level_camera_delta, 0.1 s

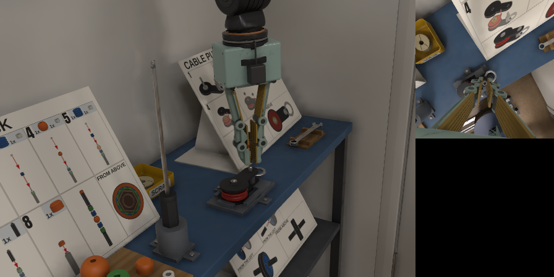R 66 408 901, 1 100 1, 95 -1 30, 12. Camera 495, -3 38 92, 100 7 0

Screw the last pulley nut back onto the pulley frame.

R499506499499498501489
